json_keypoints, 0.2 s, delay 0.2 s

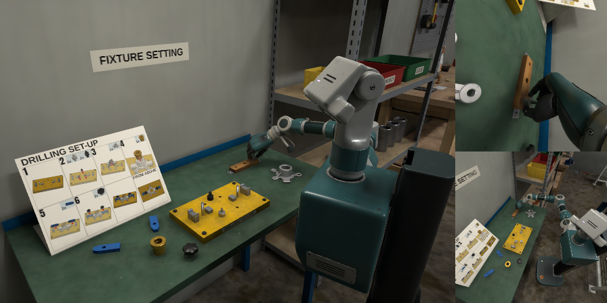R 551 -549 39, 44 -33 -83, 62 79 2, 13, tips 15 27 125, 15 66 126, 6 43 74, -10 40 66, -21 39 59. Base. Camera -58 656 678, 48 -77 -42, -85 -53 0
{"arm": {"points": [497.5, -509.1, 138.7, 540.6, -561.7, 38.5, 560.7, -536.1, 38.9], "thumb": [15.2, 27.3, 124.7], "index": [15.4, 66.2, 125.8], "middle": [6.4, 43.4, 74.0], "ring": [-9.8, 40.2, 65.8], "little": [-21.3, 39.0, 59.5]}, "base": [0.0, 0.0, 0.000]}

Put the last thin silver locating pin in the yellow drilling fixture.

{"arm": {"points": [497.6, -509.1, 138.7, 544.5, -556.8, 38.6, 556.9, -541.1, 38.9], "thumb": [16.1, 35.1, 122.9], "index": [16.2, 57.4, 124.1], "middle": [6.3, 43.3, 74.8], "ring": [-9.9, 40.2, 65.9], "little": [-21.0, 39.0, 59.6]}, "base": [0.0, -0.1, 0.000]}
